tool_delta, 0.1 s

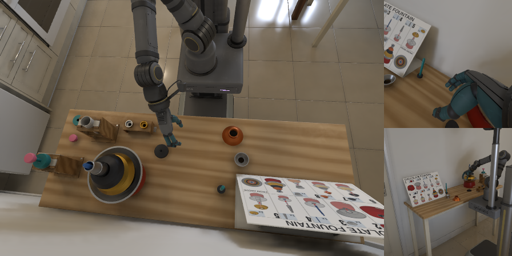R -97 636 209, 35 94 -7, -13 -3 -99, 52, tips 13 7 104, 18 72 105, 3 72 106. Base. Camera 823, -8 94 34, 100 8 0

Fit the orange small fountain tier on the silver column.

R544482544509501475501t500500500i500500500m500500500 B500500500
